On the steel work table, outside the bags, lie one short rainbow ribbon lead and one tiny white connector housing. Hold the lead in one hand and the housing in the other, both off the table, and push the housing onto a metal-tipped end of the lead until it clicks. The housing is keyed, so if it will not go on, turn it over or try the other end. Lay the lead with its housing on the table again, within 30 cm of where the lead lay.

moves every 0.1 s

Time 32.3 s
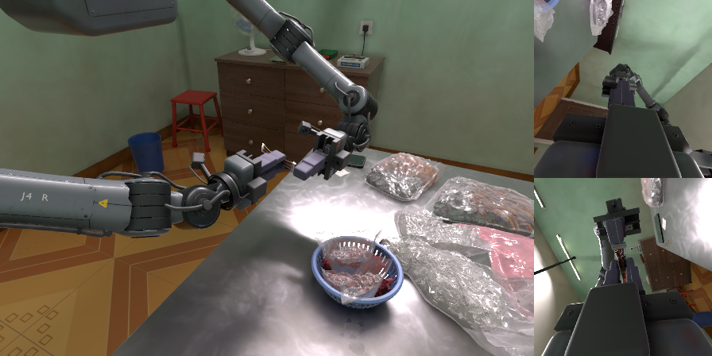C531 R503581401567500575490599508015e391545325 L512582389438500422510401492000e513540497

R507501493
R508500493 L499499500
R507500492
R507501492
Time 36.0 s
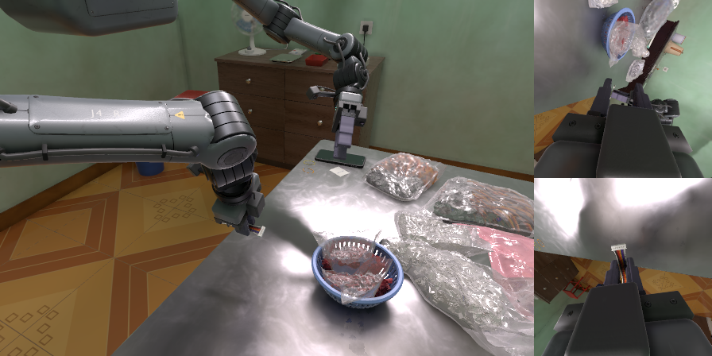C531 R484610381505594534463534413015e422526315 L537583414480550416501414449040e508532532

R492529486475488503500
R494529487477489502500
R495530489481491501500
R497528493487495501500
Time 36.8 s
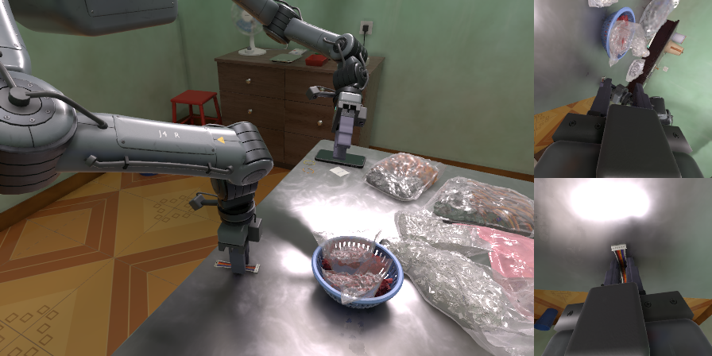C531 R482630375500600500478500402015e435532326 L537583414479550416501414449040e508532532

R500503500500500500521
R500501500
hold
hold
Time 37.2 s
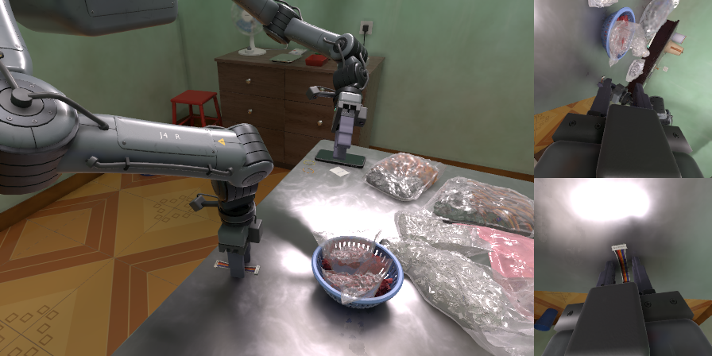C531 R482631375499600500478500402036e435532327 L537583414479550416501414449040e508532532

hold
hold
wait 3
Re491510503
Re484519506
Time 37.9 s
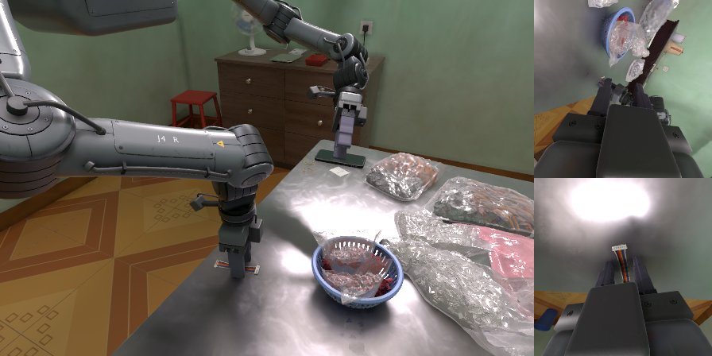C531 R482631375500600500478500402036e433534327 L537583414479550416501414449040e508532532

Re483520508
Re484519509
Re484518511
Re485518512
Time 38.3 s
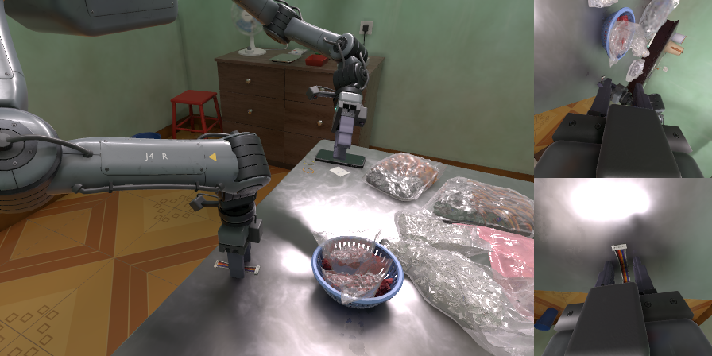C531 R482631375499600500478500402036e426543331 L537583414479550416501414449040e508532532

Re486517513
R500496500
R500490500500500499500
R501481499499500496500e502490488
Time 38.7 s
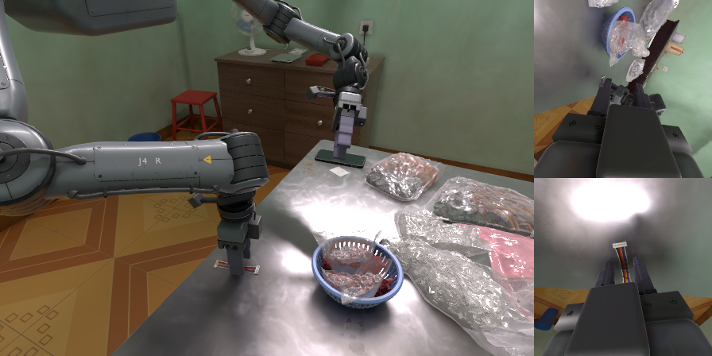C531 R482628375501600500478500402036e422547334 L537583414479550416501414449040e508532532

R500475499498500494500e503482479
R498474500496500488500e493481476
R497475501495500482500e478487477
R495479502495500480500e469492481
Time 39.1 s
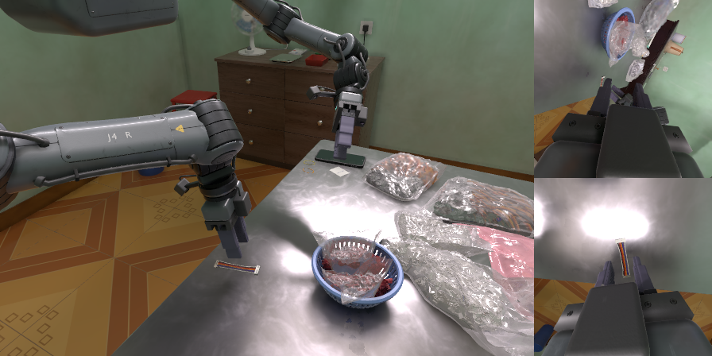C531 R481616375522597494478499402036e419540324 L537584414479550416501414449040e508532532

R496481502495500480500e466491482
R498482502495500482500e471485481
R498486501496500486500e483481482
R499490501497500489500e497477483
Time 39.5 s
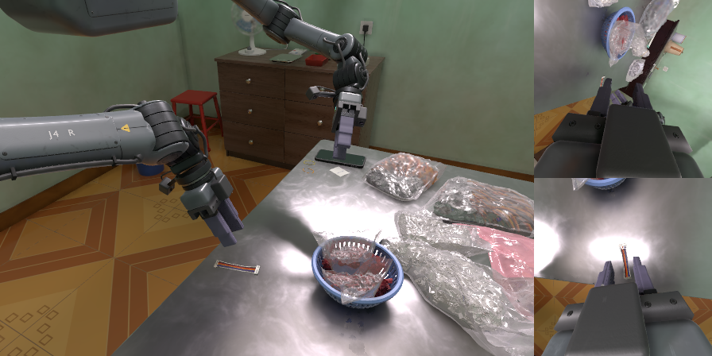C531 R479610376545588487478497403036e407534316 L537584414479550416501414449040e508532532

R500490500497500491500e507475484
R500490502498500491500
R499491502498500490500
R499492501498500492500e537474496
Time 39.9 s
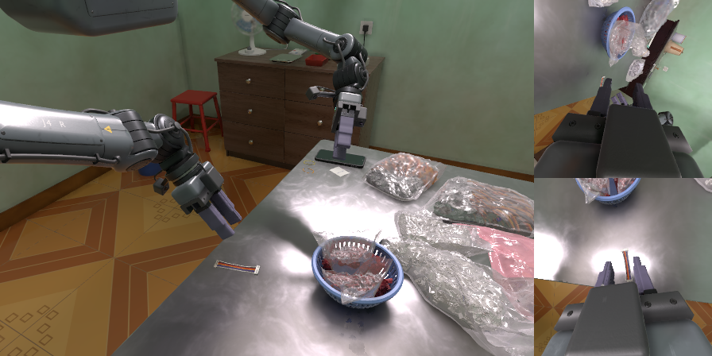C531 R479605377557581484478497403036e416522311 L537584414479550416501414449040e508532532

R499493500499500494500e536480502
R498495500499500494500e535488508
R500494500498500494500e530500513
R499494499498501494500e523511516
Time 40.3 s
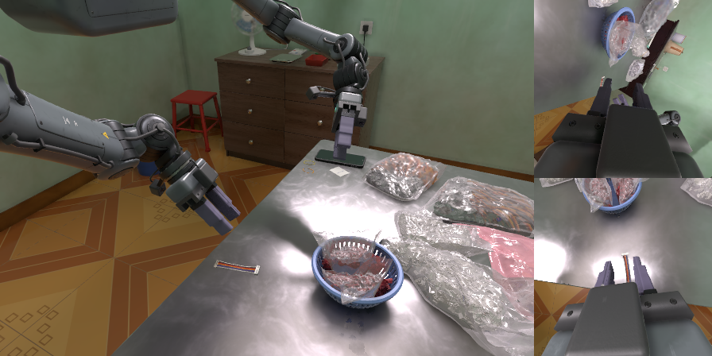C531 R479602377564575483478497403036e430517313 L537584414479550416501414449040e508532532

R499495499499501494500e516516517
R500495498499500494500e509518516
R500496503499500494500e496528514
R500496515502499495500e464541510
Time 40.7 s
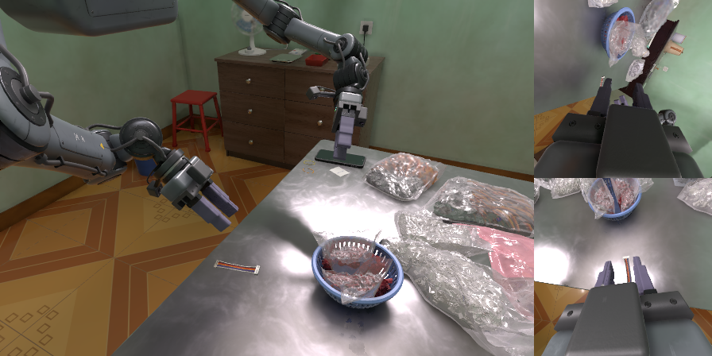C531 R478600379570570483478498402036e432526320 L537583414479550416501414449040e508532532

R500495512501500494500e433547506
R498494490496502494500e422539506
R497496482495502496500e447520504
R499498489497501498500e480506501
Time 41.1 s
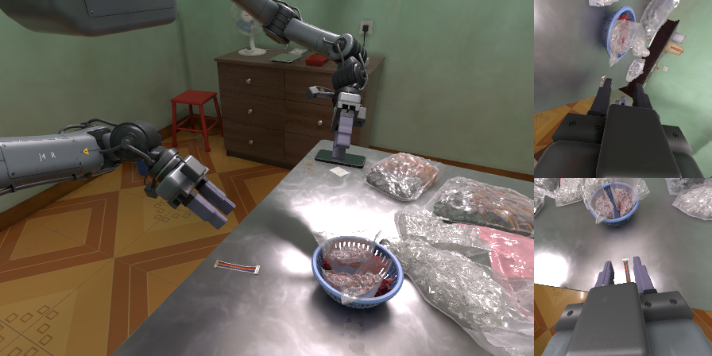C531 R477599376573565479476496403036e406541322 L537584414479550416501414449040e508532532

Re496501501
hold
hold
hold
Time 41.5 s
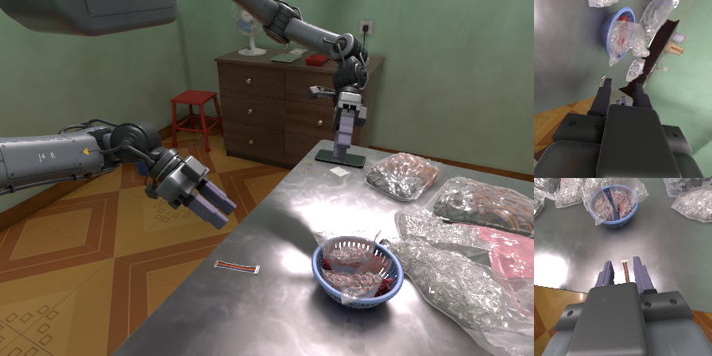C531 R477598376574564479476496403036e405541322 L537584414479550416501414449040e508532532

hold
hold
hold
hold
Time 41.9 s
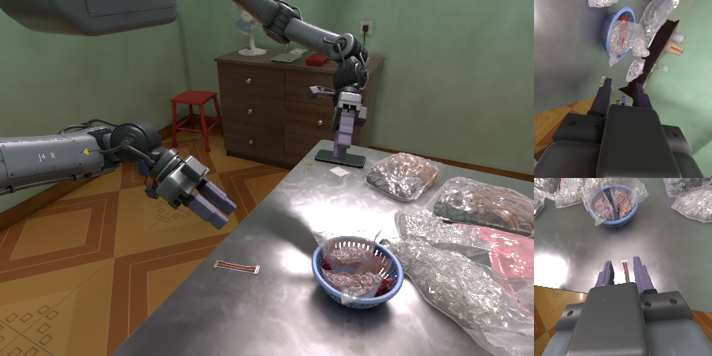C531 R477598376574564479476496403036e405541322 L537583414479550416501414449040e508532532

hold
hold
hold
hold
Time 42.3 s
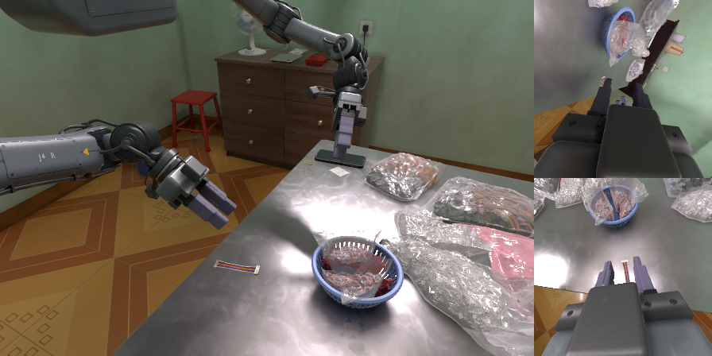C531 R477598376574564479476496403036e405541322 L537583414479550416501414449040e508532532

done
